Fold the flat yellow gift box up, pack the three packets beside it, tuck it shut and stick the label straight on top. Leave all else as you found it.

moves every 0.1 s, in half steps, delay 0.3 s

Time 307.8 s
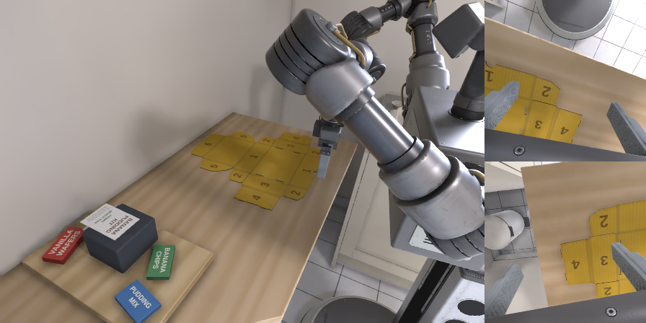C533 R587615519500600500464500407110e646521527 L562617422500600500464500407110e528531372

hold
R500496500 L500496500
R500484500e500484500 L500484500e500484500
R500468500e500466500 L500468500e500468500
R500454498e500456500 L502454500e500456500
R501444498e503452495 L501444498e503450495
R500448500e503454497 L500448498e503452495
R500456500e500456500 L500456500e500456500
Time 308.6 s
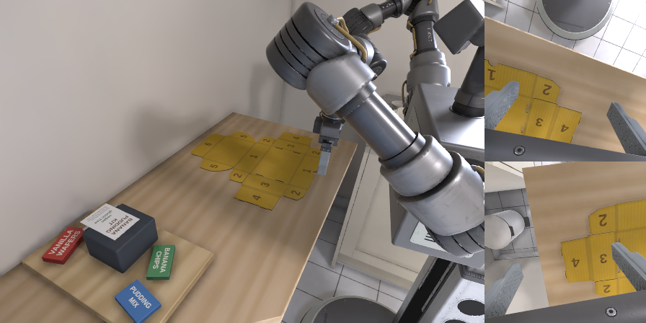C533 R587610519500600500464500407110e646515527 L561612422500600500464500407110e528525372

R500460500e499458502 L500460500e499458502
R500454500e500454500 L498454500e500454500
R500452500e502454500 L500454500e500454500
R501456498e500456500 L502458500e500456500
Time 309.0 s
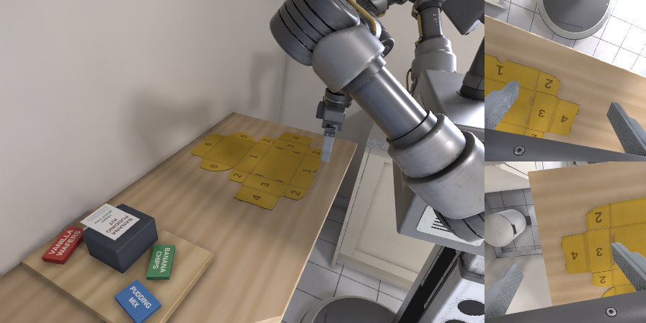C533 R587600519500600500464500407110e646506526 L562602421500600500464500407110e528515371

R500462498e497458503 L502462500e499460502
R500472500e493464506 L500470500e495466505
L498486500
hold
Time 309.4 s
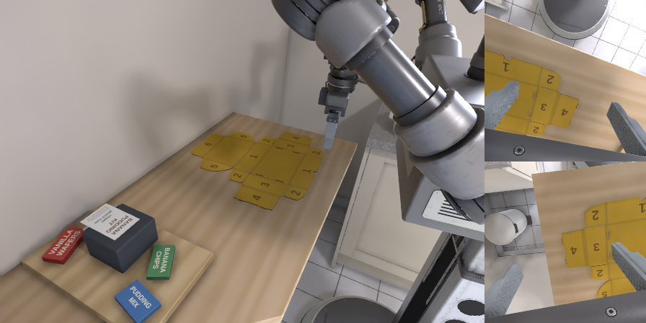C533 R587590519500600500464500407110e646497526 L562593422500600500464500407110e528506371

R500500500
hold
hold
hold
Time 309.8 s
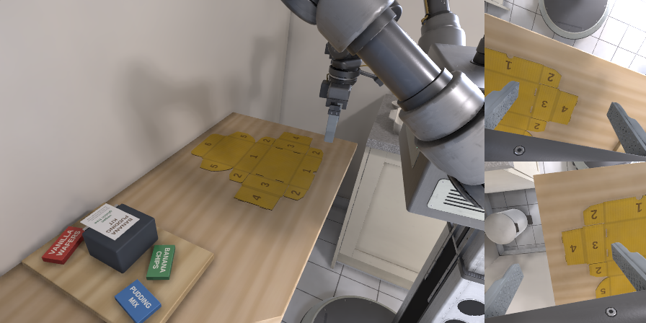C533 R587588519500600500464500407110e646494527 L561591422500600500464500407110e527504372

B500500492
B500500476
R502500501 B500500456
B500500442
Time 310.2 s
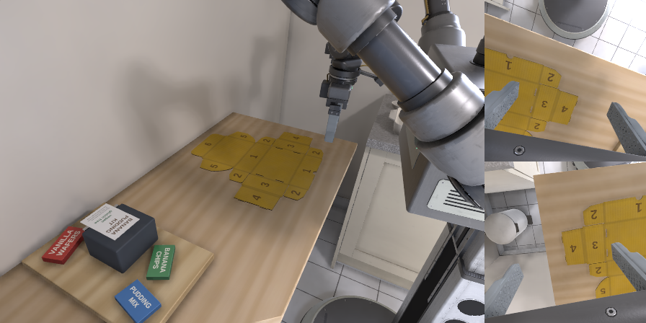C533 R587588519500600500463500407110e646494527 L562590422500600500464500407110e527504372

R507500502 B500500435
L505498503 B500500433
R502498500 B500500438
B500500448
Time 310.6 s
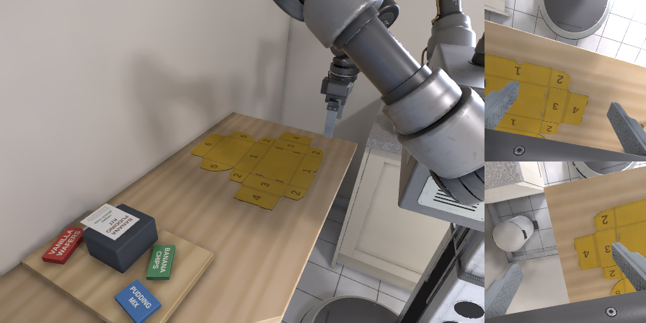C533 R607588525500600500450500414110e667494524 L567590433500600500450500413110e526504389

R497498497 L497500497 B500500463
L497500497 B500500482
R496500499
R494500500 L495500497
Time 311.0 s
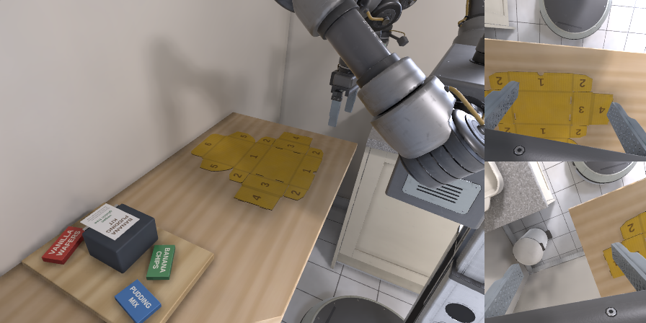C533 R628588528500600500437500422110e687494517 L575590443500600500437500422110e527504406

hold
hold
hold
hold
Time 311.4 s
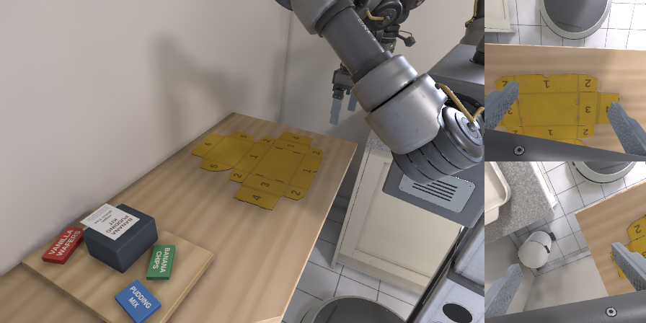C533 R629588528500600500436500423110e687494517 L574590443500600500437500423110e526504406

hold
R500500502499500502500
R503502505497502505500
R509502510496504507500
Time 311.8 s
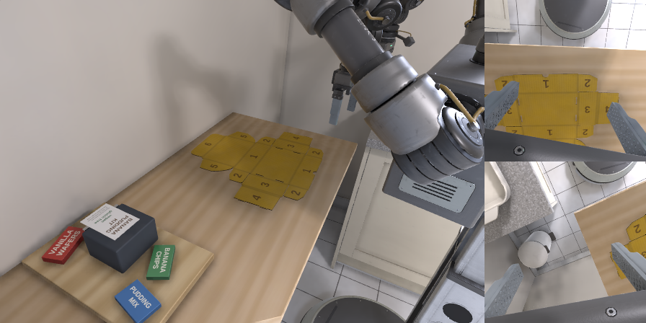C533 R629588528500600500437500423110e687494517 L575590443500600500437500423110e526504406

R512504514494506510500
R513508517493506512500
R513512519493506514500
R513516519492506517500
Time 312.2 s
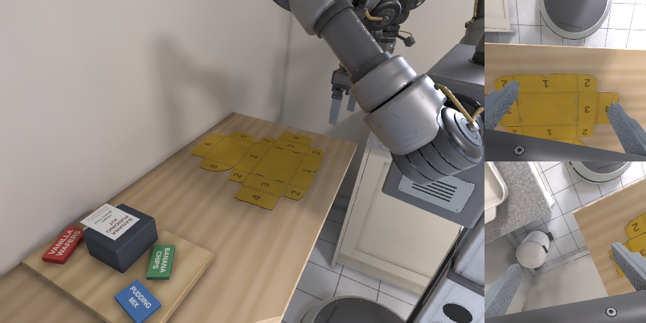C533 R630588529496600498435496424110e692498518 L574590443500600500437500423110e526504406

R515520519488508517500e557554512
R515526519485508520500e557562512
R511534518485506522500e560576516
R505540513484504525500
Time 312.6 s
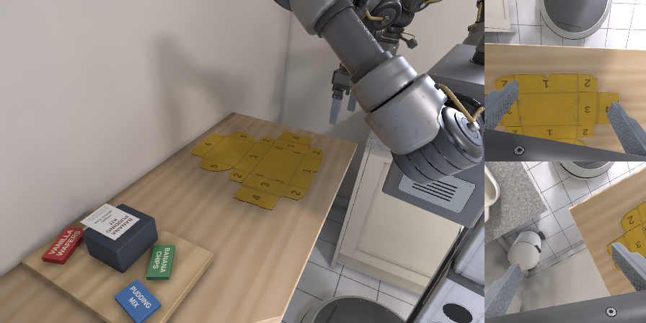C533 R632591533485599492433484428110e704508521 L574590443500600500437500423110e526504406

R498548509482502525500
R489556505480500528500
R479562497480496528500e527620524
R466566488480494528500e515630525
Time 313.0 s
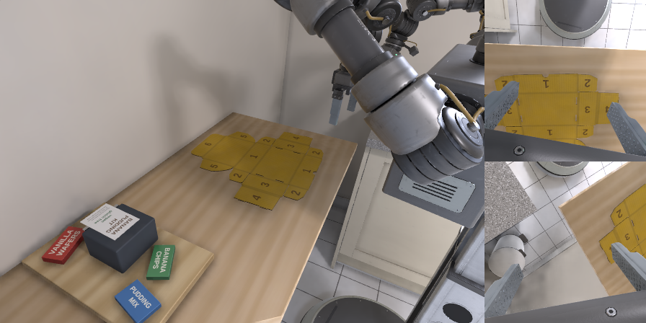C533 R634598536468593481435464433110e715526525 L574590443500600500437500423110e526504406

R451570479478490528500e497634528
R437568471479486530500e482636527
R422568460481482530500e463634526
R406562456485478531500e441632527
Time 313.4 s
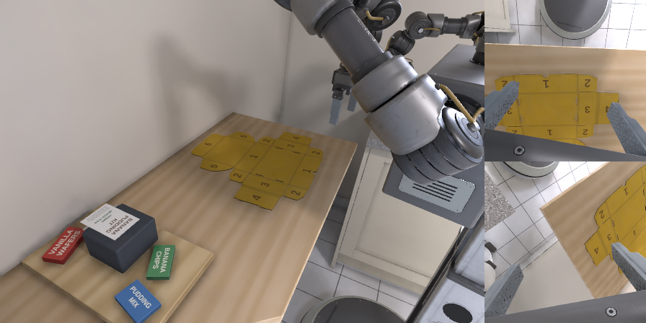C533 R629612535452581467446442439110e719552530 L574590443500600500437500423110e526504406

R390548456491474531500e421614528
R379544454496470534500e400602529
R368532453504466534500e383584527
R363522446511462534500e367564527
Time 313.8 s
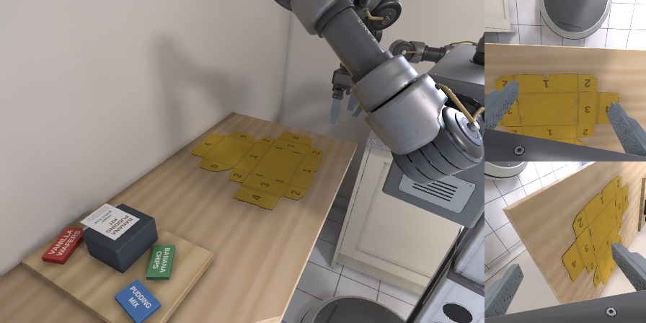C533 R612625527442563449470425441110e707579536 L575590443500600500437500423110e526504406

R360512436517458533500e354542525
R363504429520456530500e346522518
R368496426523456527500e342500513
R380492425527456524500e347482506
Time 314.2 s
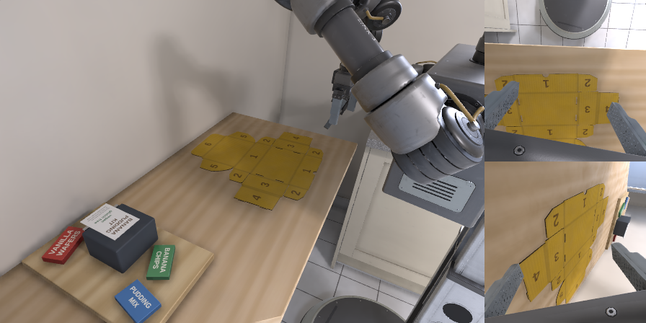C533 R585632517443551435505424436110e680594541 L574590443500600500437500423110e526504406

R391488427531456523500e353468496
R402486430534456522500e359452488
R412486438536458522500e370438483
R422486445537460517500e380434475
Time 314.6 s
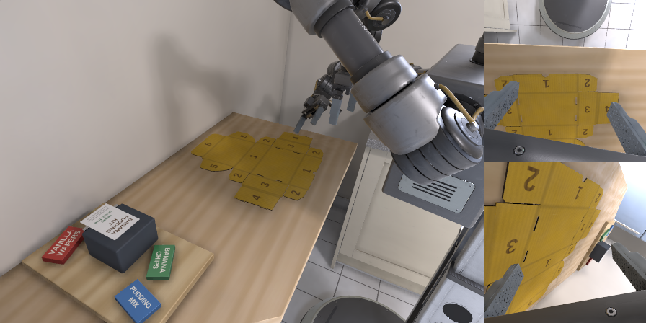C533 R558631501456553427541440431110e647591543 L574590443500600500437500423110e526504406

R432484453537462515500e391428470
R441484461537464515500e407426466
R450486473534468514500e421432464
R458486480534472512500e431438464
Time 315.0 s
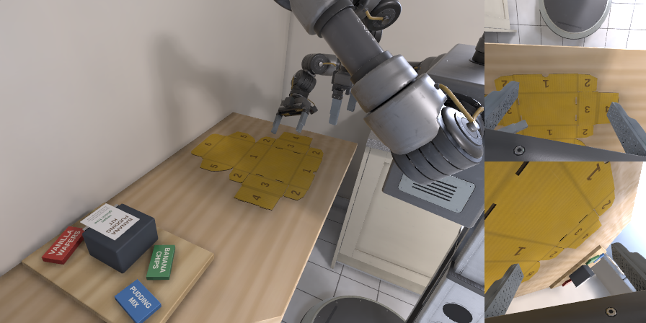C533 R540628489469566431568465436110e621578538 L574590443500600500437500423110e526504406

R466486486529476509500e446440464
R468486489527480508500
R474488494522484507500
R481490497518486506500
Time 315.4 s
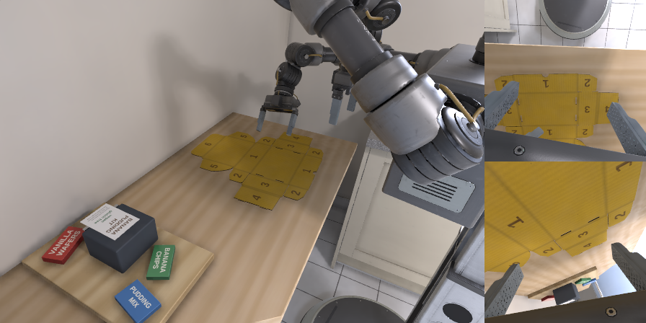C533 R530625483477579443584487448110e607564530 L574590443500600500437500423110e526504406

R487492499513490503500
R492494500509494502500
R498498499
hold
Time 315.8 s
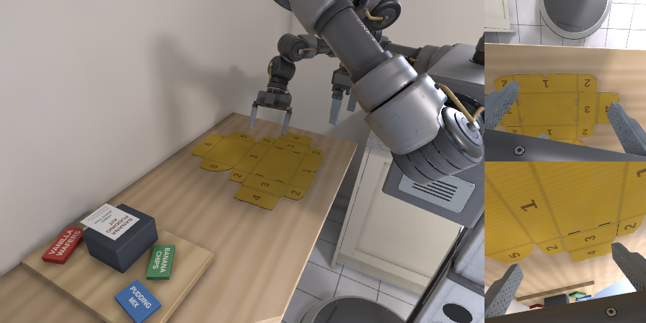C533 R525623482479585452590498457110e600557525 L574590443500600500437500423110e526504407

hold
L483506492500474500490
L465512482500446500500
L444518473502418500500
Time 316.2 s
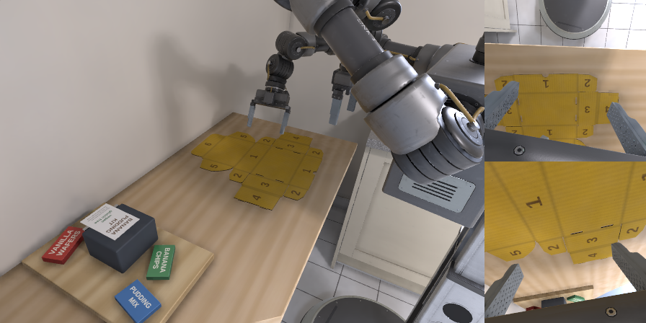C533 R524622482480587454591499458110e600556524 L574590443500600500437500423110e526504406

L430522468502398500500
L424526468502388500500e447524452
L425526472500386502500e462504446
L428524477500388502500e471498450
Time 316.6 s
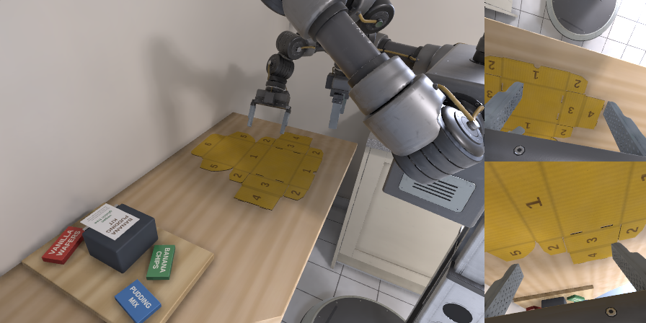C533 R525622482480587454591499458110e600556524 L566593439500600501475501403100e517508400

L428524483500388502500e468510454
L428524491500388500500e464524464
L425524498500386502500e466528471
L423524505500386502500e480514476
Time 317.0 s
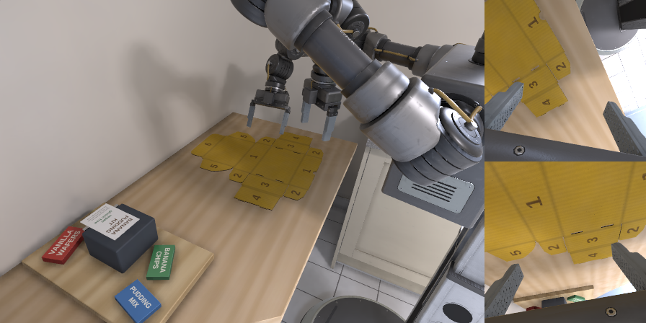C533 R524622482480587454591499458110e600556524 L551598434499600501553501415100e509510390

L426526510500388502500e489506482
L428522516500388502500e489512490
L429522520500388502500
L428526524500388502500
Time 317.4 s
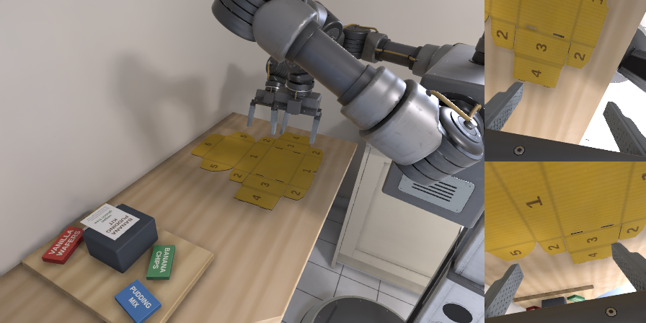C533 R524623482480587454591499458110e600556524 L535604434499600500598501481100e504514385

R498504499500500500460 L426530527499388502500e495518514
R493518489 L428532533499388502500e501514520
R493534479 L431532536499388502500
R488550470 L432540542499388502500
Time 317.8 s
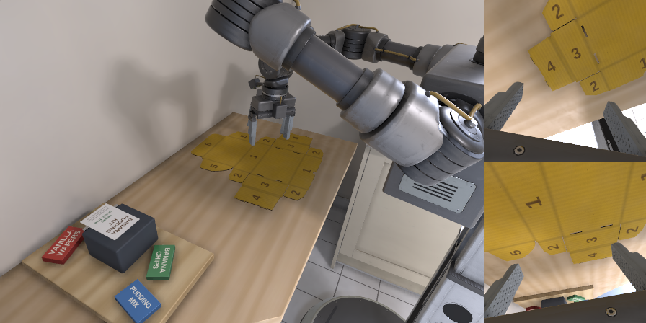C533 R524622482480587454591499458110e600556524 L520609438499600498582502558100e502519385

R483556465 L431544546500386502500
R484552469 L433550552500388502500
R487542474 L434552556500388500500e508556556
R495522487500502500500 L439554561498390500500e521552565
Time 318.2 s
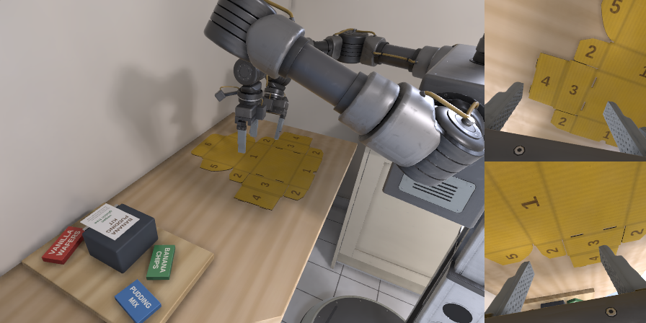C533 R522630477480587454591499458070e596563521 L505616446500600496514504599100e500528392

L440554565499388502500e526562572
L440558567499388502500e534578578
L441556562500394500500e548582585
L451548552500414500500e556574583
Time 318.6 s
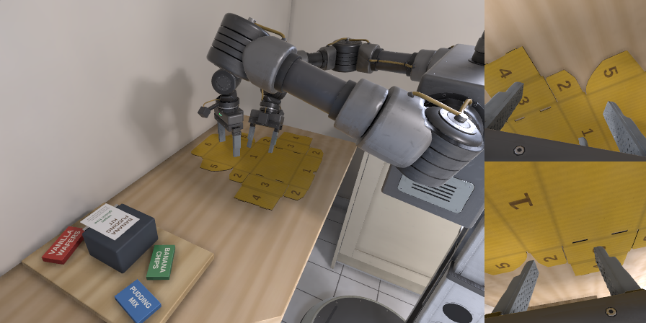C533 R520637473480587454591499458070e594566519 L491627457504600496438506579100e503541405

L465532540500438502500
L483514523500466502500
hold
L499500502
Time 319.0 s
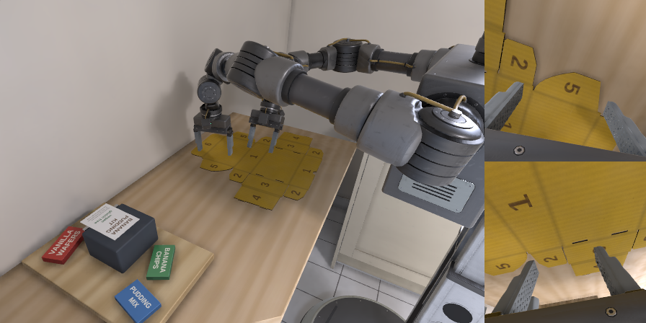C533 R520637473480587454590499457070e594566519 L480638468506600498402506521100e514556421

hold
hold
hold
hold
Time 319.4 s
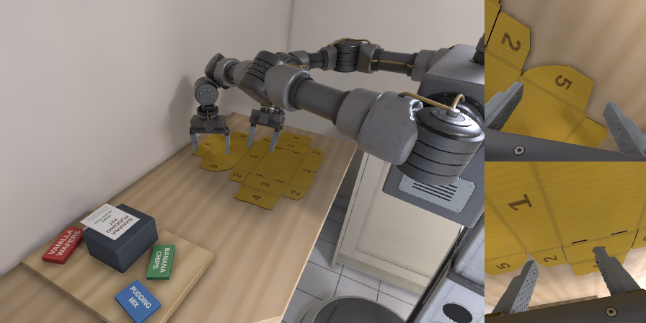C533 R520637473479587454590499457070e594566519 L478639470506600499401506511100e517559424

L502498500
L502498500
L502498500
hold
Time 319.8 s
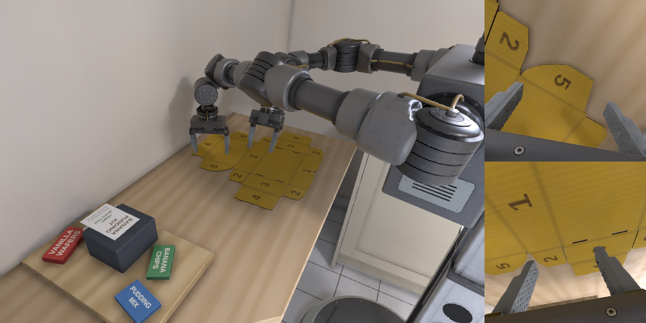C533 R520637473479587454590499457070e594566519 L478639470505600499401506511100e517559424

hold
R495522487 L502516500
R487544472 L502534500
R481564459 L504554499
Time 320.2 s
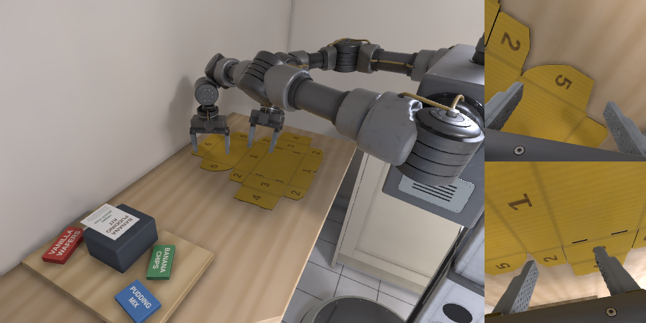C533 R520637473479587454590499457070e594566519 L479639470505600499401506511100e517558423

R480564462 L504562501
R487556474 L504556501
R496538491 L504538501500500502500
R500518500 L502520500
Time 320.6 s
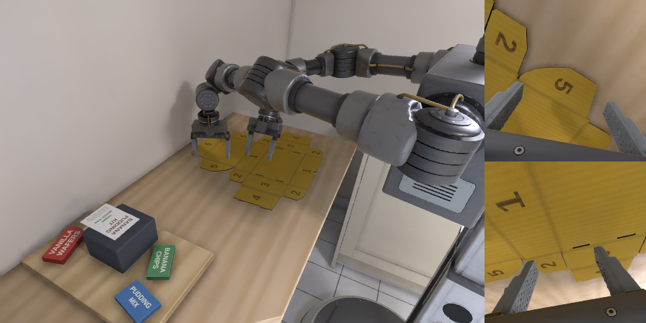C533 R518647467480587454591499458070e590574513 L479647470506600499401506511100e517565424

R502510500
hold
hold
L505504495500510498500
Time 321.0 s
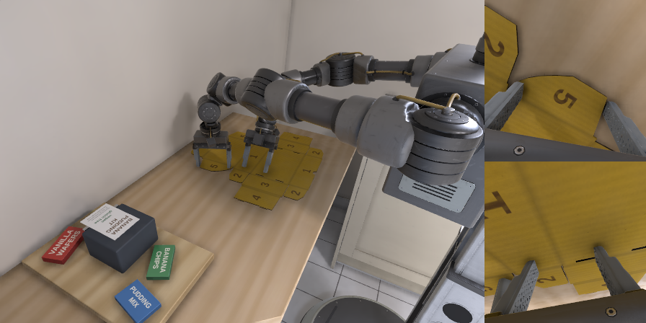C533 R516652465479586454591500458070e589577511 L480654470505600499401505511100e518569424

R502510500 L510504489500518498500
L512502491501514498500
L511504495503506497500
L512502497513502495500
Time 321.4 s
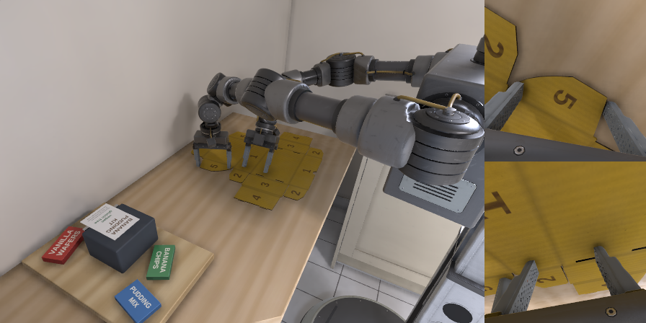C533 R516652465479586454591500458070e589577511 L480654470504600499401504516101e516567422

L510500498522500490500
L508498498530502488500
L508498500531498490500
L508496508521482493500
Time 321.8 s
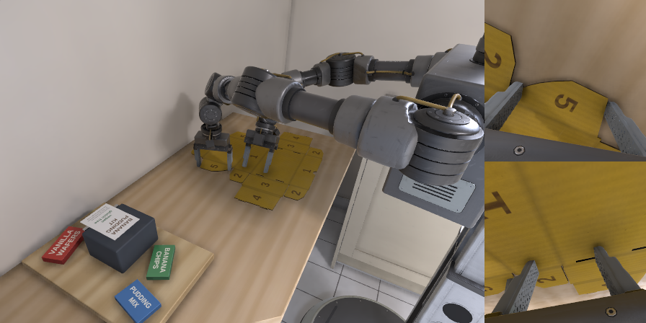C533 R517652465479586454591500458069e589577511 L481654469504600506402503520101e506564412

R500510500500500500500 L510492516509466494500
L510486516501474496500
L508482508500490498500
L511476501
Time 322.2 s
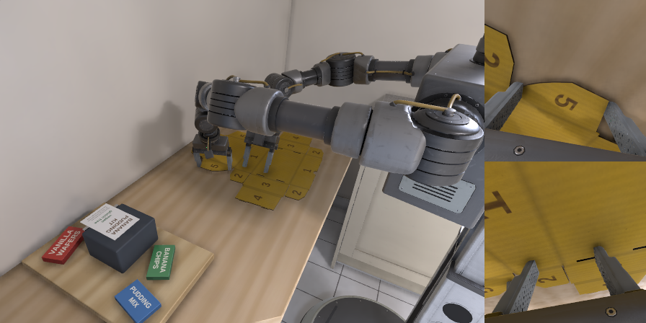C533 R517652465479587455591500458069e589577512 L481653470507597524401504512101e497566399

L512470499
L516464498
L519462495
L525460494
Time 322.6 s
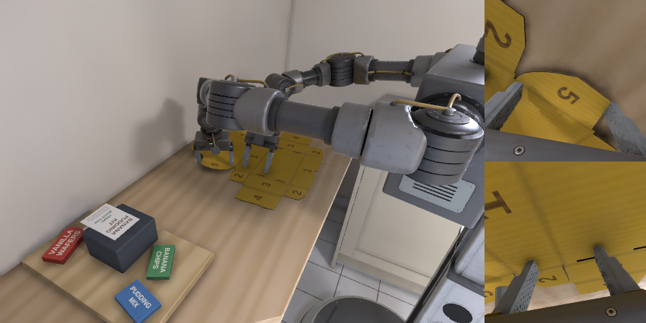C533 R517652465479586454591500458070e589577512 L482649471504597524400504504101e497563398

L529458491
L534460487
L539462484499504496500
L545468481499508496500
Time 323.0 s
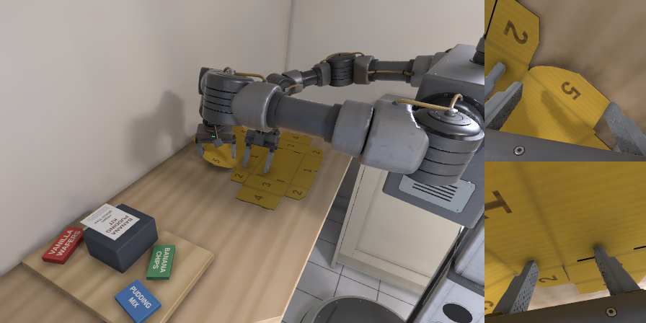C533 R517652465479586454591500458069e589577512 L485641469504597524400503504101e495558394

L546474476497512497484
L546484468489524499500e501472496
L542496463480534503460e513460517
Re495500497 L534520465475536506460
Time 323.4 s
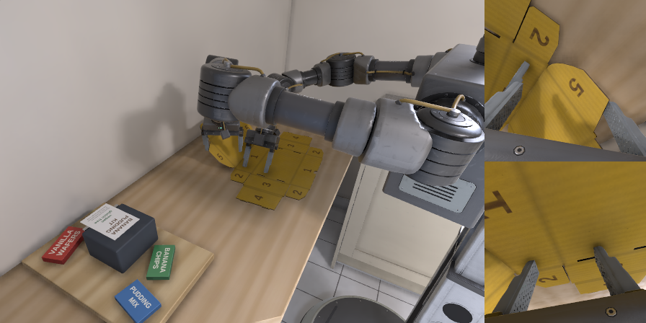C533 R517652465479586454591500458069e589577512 L492631465504597525400502508101e493553389

R498510500 L528548470472534503460
L515574480471532499460e528514561
L507596488470530495460e532526568
L480550509483518498460e527510551
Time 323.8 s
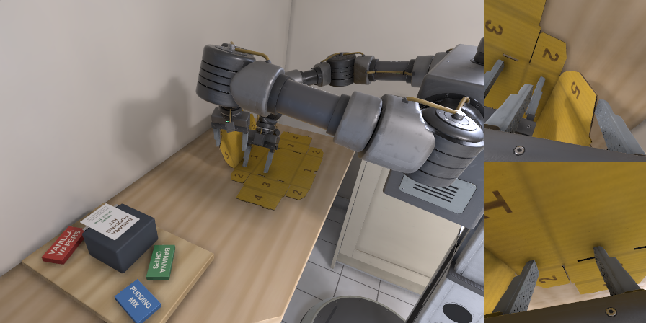C533 R517652465479587455591500458069e589576511 L496627460498599515404494526064e496544392

L478522510493508498500
L483508504
L494504501
hold
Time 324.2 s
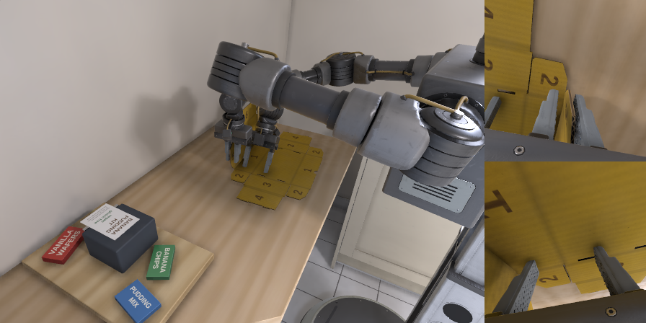C533 R517652465479586454591500458069e589576512 L495640459499600500409499542003e500548403

hold
R514494497500498498500
R535478491500494498500
R569478480
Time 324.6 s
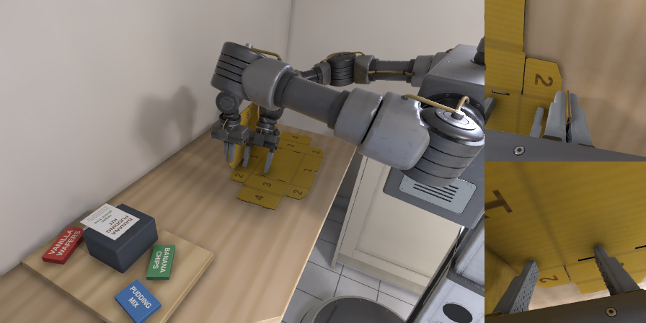C533 R517652465479586454591500458069e589576511 L495640460500600500410500543002e501549403

R599488475e561506563
R611500474500500500500
R597504476 L498502499
R560520483 L499492496500496502500
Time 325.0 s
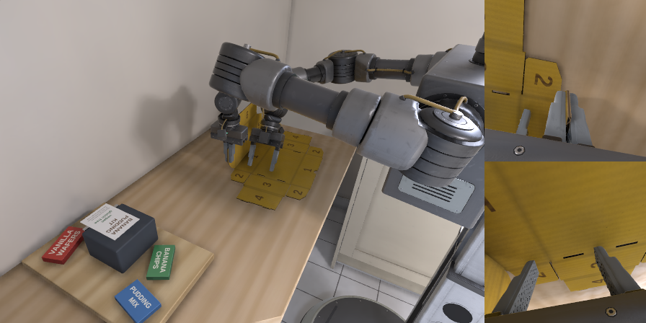C533 R526650462481586454592499460070e597576520 L495640460501600500410501543002e501549403

R521530493500498498500 L504478493500494502500
R503524497 L509462494
L515454492
R502510500 L522452490
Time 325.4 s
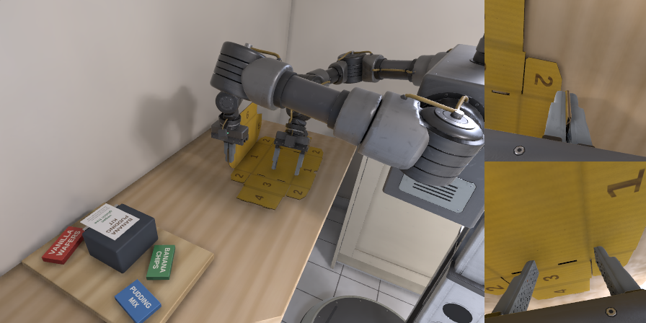C533 R543652458480586454592500460070e605580526 L495639459500600500409500541002e500547402

L530454488e502454483
L537458484e504450484
L545466481e502460483
L550476479
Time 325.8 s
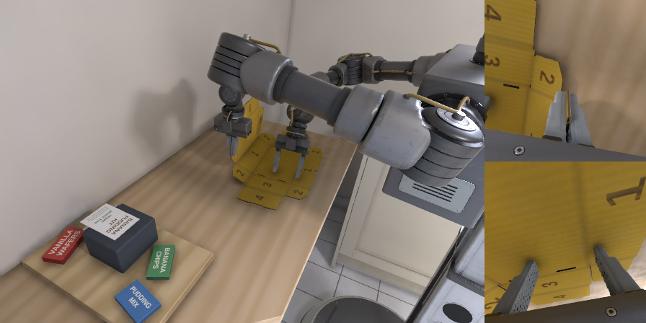C533 R543652458480586454592500461069e605580526 L498631457499600500408499540002e500540399

L552484479
L550494479
L548504480
L545512481
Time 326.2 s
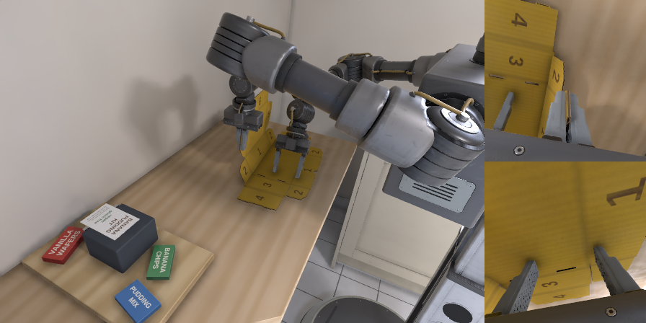C533 R543652458480586453592500461069e605580526 L508624453497600501408497539002e500534396

L539518484
L532520488
L522518490
L502508500
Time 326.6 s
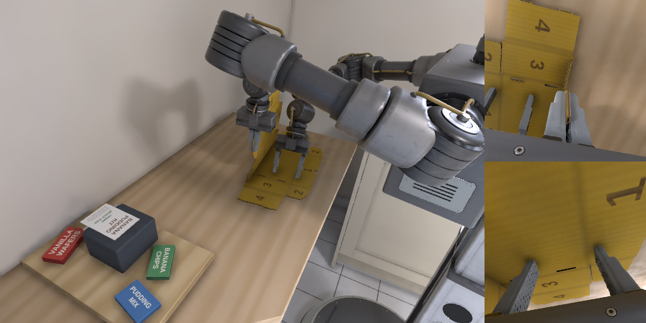C533 R543652458480586453592500461069e605580526 L516624450498600501408498540002e500534395

L482496509499500496512
L465488515
L459490519501500498522
L460496514
